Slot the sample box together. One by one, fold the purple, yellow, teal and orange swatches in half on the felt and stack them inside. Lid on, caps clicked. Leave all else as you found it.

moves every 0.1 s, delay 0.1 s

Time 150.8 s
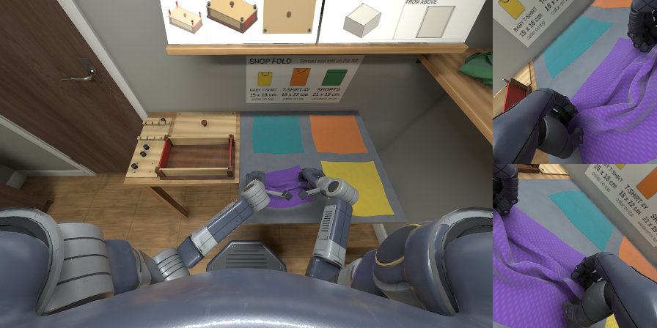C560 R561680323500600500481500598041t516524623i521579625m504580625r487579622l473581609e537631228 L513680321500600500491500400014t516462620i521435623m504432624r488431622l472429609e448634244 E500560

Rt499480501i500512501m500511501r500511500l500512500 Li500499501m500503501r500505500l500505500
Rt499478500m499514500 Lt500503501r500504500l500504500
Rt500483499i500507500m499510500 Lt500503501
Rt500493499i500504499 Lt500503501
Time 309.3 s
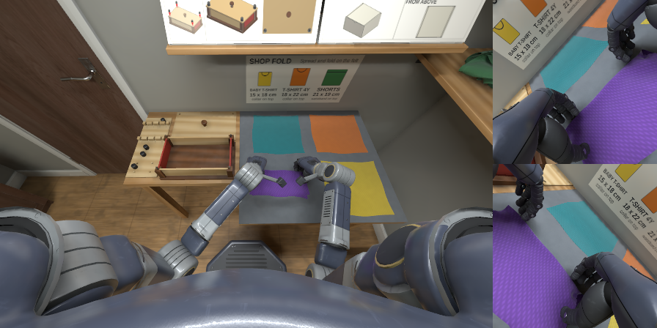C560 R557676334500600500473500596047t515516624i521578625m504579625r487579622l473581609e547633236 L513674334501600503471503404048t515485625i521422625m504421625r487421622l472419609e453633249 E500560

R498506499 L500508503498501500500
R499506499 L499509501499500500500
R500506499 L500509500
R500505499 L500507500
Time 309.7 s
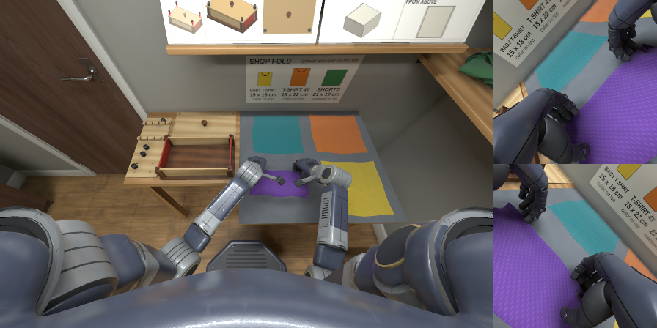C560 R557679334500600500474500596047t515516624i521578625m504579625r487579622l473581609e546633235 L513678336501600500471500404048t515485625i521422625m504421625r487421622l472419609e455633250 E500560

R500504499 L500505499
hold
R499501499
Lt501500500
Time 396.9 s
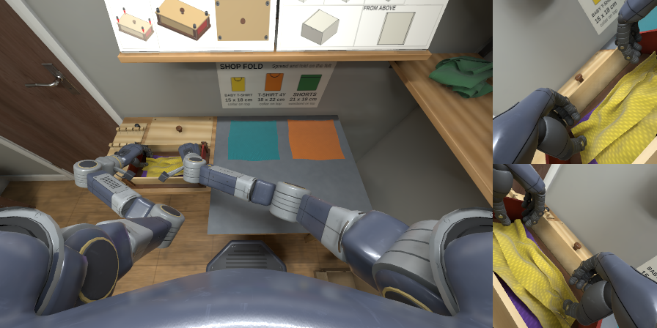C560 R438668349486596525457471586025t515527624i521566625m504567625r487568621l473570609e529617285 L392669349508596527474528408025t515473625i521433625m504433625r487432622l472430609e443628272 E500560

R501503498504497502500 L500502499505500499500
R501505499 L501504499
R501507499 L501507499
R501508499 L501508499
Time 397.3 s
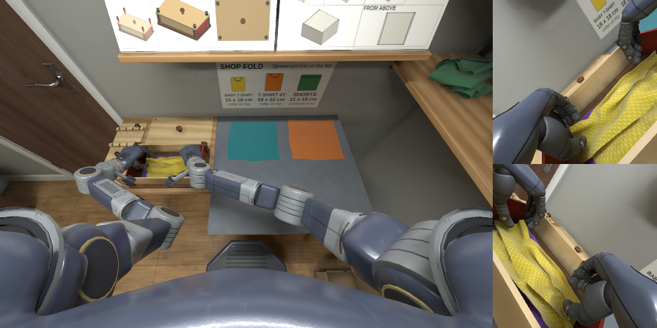C560 R438670348483594530455466583025t515527624i521566625m504567625r487568621l473570609e532619283 L392671349509594533474534410025t515473625i521433625m504433625r487432622l472430609e443629271 E500560

R501507499 L501506499
R501505499t500498500i500502500m500501500r500501500l500501500 L501505499t500501500i500499500m500498500r500499500l500499500
R501501498 L501502497
R501499497t500497500i500503500m500503500r500503500l500503500 L502499496t500503500i500497500m500497500r500497500l500497500
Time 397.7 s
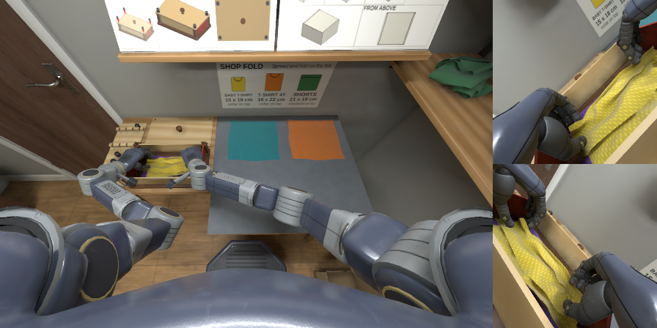C560 R438673348483594530455466583026t515526624i521567625m504568625r487568621l473570609e531619282 L392674349509594533474534410026t514474625i521432625m504433625r487432622l472430609e442629271 E500560

R501499496 L502498496
R500498496t500497500i500503500m500504500r500503500l500504500 L502499496t501504500i500497500m500497500r500497500l500497500
R500498496 L502499495r500498500
R501499496t500497500i500504500m500503500r500503500l500503500 L502498495t500503500i500497500m500497500r500497500l500497500
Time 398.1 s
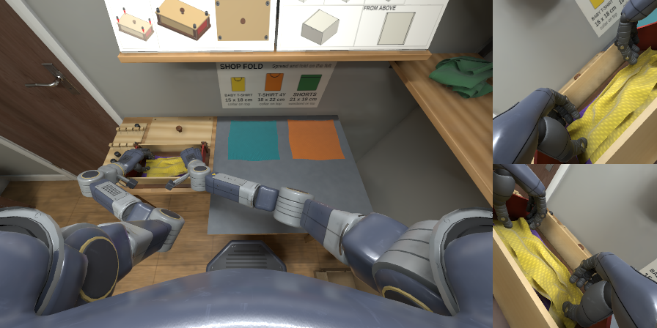C560 R438673347483594530455466583033t515523624i521570625m504571625r487571621l473573609e531620282 L393673347509594533474534410032t515477625i521429625m504430625r487429622l472427609e443629270 E500560

R501499496l500502500 L501498496t500503500m500497500
R501499496t500496500i500503500m500503500r500504500l500503500 L501498496t500504500i500497500m500497500r500497500l500497500
R501499496i500502500 L502499496m500497500l500497500
R501499496t500496500i500503500m500503500r500503500l500503500 L502499496t500504500i500497500m500497500r500497500l500497500
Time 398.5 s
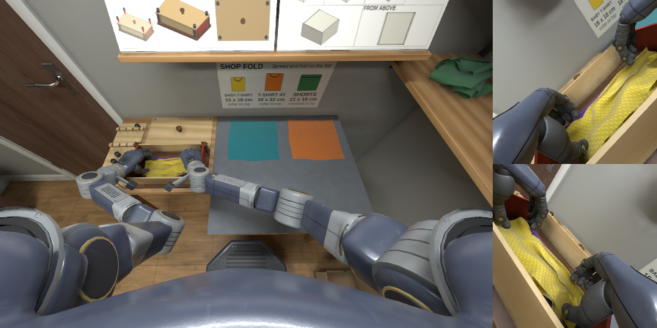C560 R438673346483594530455466583039t515520624i521574625m504574625r487575622l472577609e532620281 L393673346509594533474534410039t515480625i521426625m504426625r487426622l472424609e443630268 E500560

R501499496 L502498496i500497500r500497500
R500499496t501496500i500503500m500503500r500503500l500503500 L502498495t500504500i500496500m500497500r500496500l501497500
R500498496 L502499496
R501498496t500496500i500503500m500503500r500504500l500504500 L501499496t500504500i500497500m500497500r500497500l500496500
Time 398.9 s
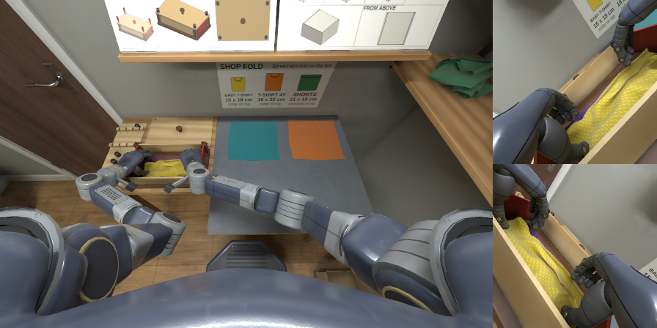C560 R437673344483594530455466583046t515517624i521577625m504577625r487578621l472580609e532620281 L393673344509594533474534410046t515483625i521422625m504423625r487422622l472420609e444630267 E500560

R501499496 L501498496
R501499496t500497500i500504500m500503500r500503500l500504500 L502498496t501505500i500497500m500497500r500497500l500497500
R500498496l500502500 L502499496
R500498497i500502500m500502500 L502499496t500502500
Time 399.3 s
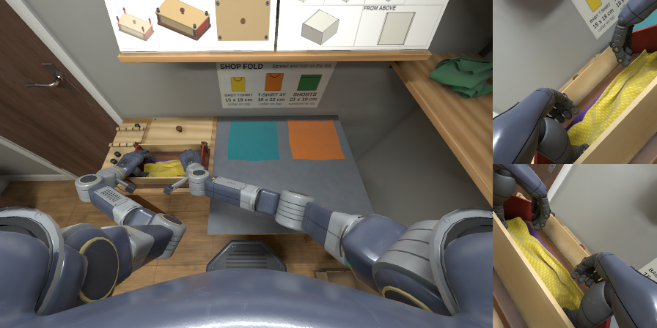C560 R437672343483594530455466583052t515514624i521581625m504580625r487581621l472584609e532621280 L394672343509594533474534410052t515487624i521419625m504420625r487419622l472416609e444630266 E500560

L501499497t500501500
R501499498 L501498498
R501497498 L501496499
R501494499 L501494499
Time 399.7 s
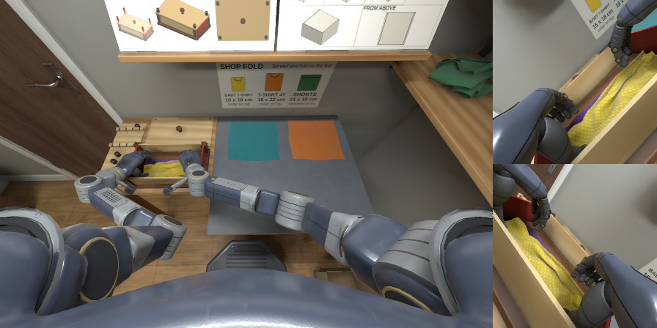C560 R437672342483594530455466583054t515512624i521582625m504582625r487582621l472584609e532621280 L394672342509594533474534410054t515488624i521419625m504419625r487418622l473416609e445631265 E500560

R501491500 L501491500
R501489501 L501488501
R502488503 L501487502
R501488504 L501488503
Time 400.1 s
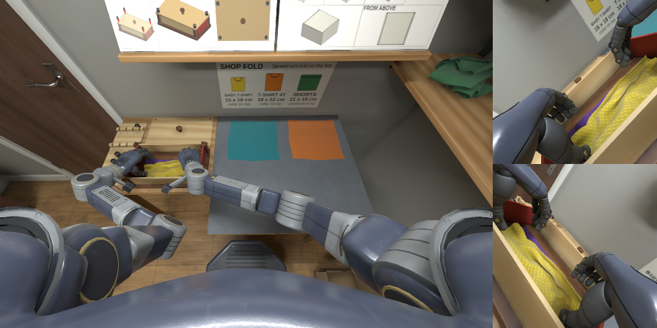C560 R437668343483594530455466583054t515512624i521582625m504582625r487582621l472584609e533621280 L394668343509594533474534410055t515488624i521419625m504419625r487418622l473416609e445631266 E500560

R501490503 L501491503
R501493502 L501493502
R501496500
hold
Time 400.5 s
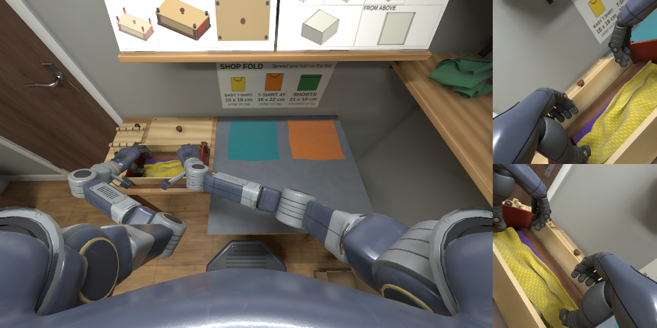C560 R437665344483594530455466583054t515512624i521582625m504582625r487582621l472584609e533621281 L394665344509594533474534410055t515488624i521419625m504419625r487418622l473416609e444630267 E500560

R501499499
hold
Rt500505500i500496500m500496500r500496500l500496500 Lt500496500i500504500m500504500r500504500l500503500
R500500500499501499500t500513500i500488500m500488500r500488500l500488500 L501499500498500500500t500488500i500512500m500512500r500512500l500511500
R500500500497503498500i500488500m500488500 L501500500496500501500t500488500i500512500m500512500r500512500
R499500499494504497500t500507500i500492500m500492500l500493500 L500500500494500502500t500489500i500511500m500507500r500507500l500510500
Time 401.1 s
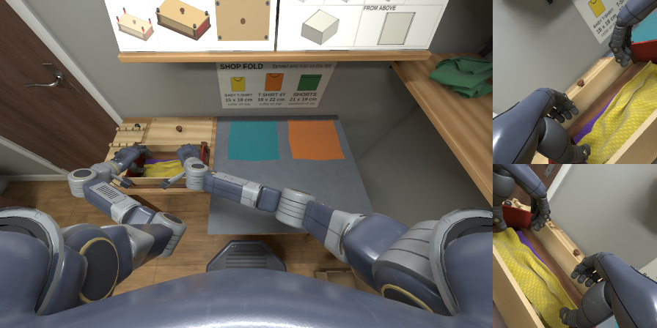C560 R437665345484594529455467583046t515517624i521578625m504577625r487578622l472580609e532620282 L394665344509594532474533409047t515485625i521423625m504423625r487422622l473420610e444630267 E500560

R500501499492505497500t501507498i500496499m500498499r500495500l500495500 L500500501492499502500t500497500i500504500m500505500r500505500l500504500
R499501500492505497500t500500501i500497500m500497500 L500501501491499502500t500497500i500503500l500504500
R499501500492505496500t500501500 L501501500491500503500t500493498i500503499m500503499
R499501500492505496500i499500500m500499500 L500501500492500503500t500498500i500501500m500501500
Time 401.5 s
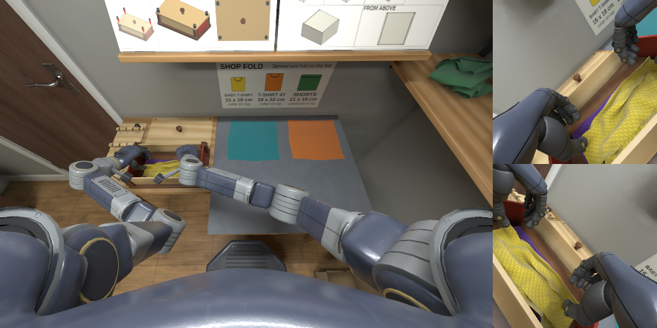C560 R437666344490598520460478589027t516527623i521568625m504569625r487568622l472571609e528617284 L393666345507598521474522406028t515475625i521433625m504432625r487432622l473429610e444629269 E500560

R500501500492506497500t501516496i499492498m500495499 L500501500492500502500t501492498i500504499m500503499
R500501500492506497500t500501500i500499500m500499500 L501501500491499502500t500502501i500498501m500499501
R499501500492505496500t500507498i500496499m500497499 L501500501491499503500i500499500m500499500
R499501499493504497500t499493502i501503501m500502501 L501500501493500502500i500498501
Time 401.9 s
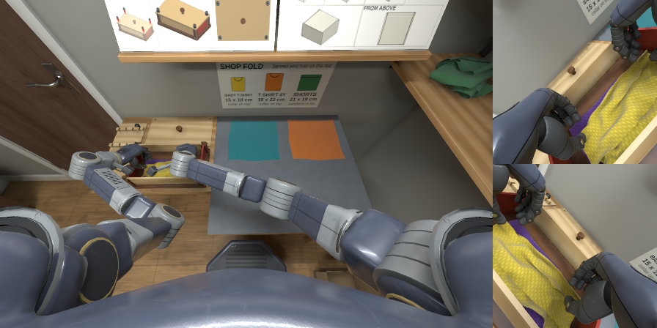C560 R437667344497600508467491594015t516534622i520563624m504565625r487568622l472570609e521612286 L393667344503600508474508404019t516469623i521436625m504435625r487432622l473431610e443628272 E500560

R500501499495503498500 L500500500496500502500
R501502499 L500502499498500501500
R501503499 L501504498
R501506498 L501506499
